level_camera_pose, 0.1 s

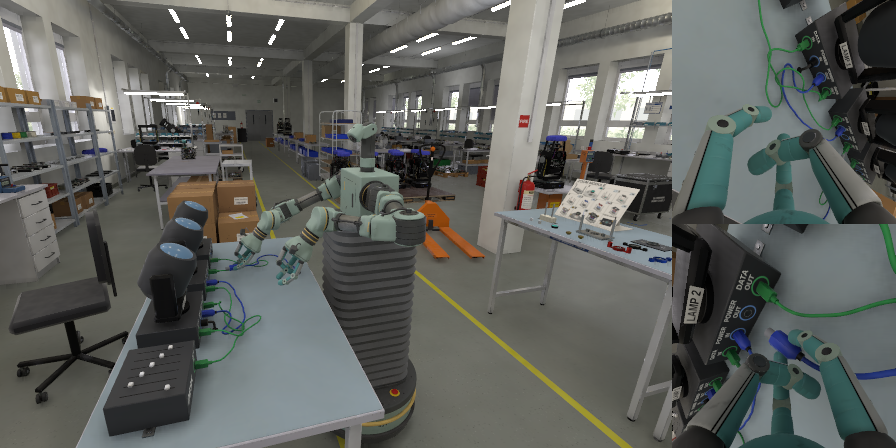R -418 588 1344, -62 76 -21, 72 65 24, 26, tips 0 28 102, 16 5 152, -17 5 152. L -183 486 1017, -62 76 -18, -73 -65 -21, 36, tips 0 -28 102, 22 -12 147, -21 -13 147. Base. Camera 1505, 0 29 96, 100 -1 0
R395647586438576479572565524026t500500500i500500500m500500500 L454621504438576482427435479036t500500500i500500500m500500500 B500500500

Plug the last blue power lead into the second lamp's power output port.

R387651576435575491575566510011t500500499i482497493m518498494 L454622504438576482427435479036t500499500m500499500
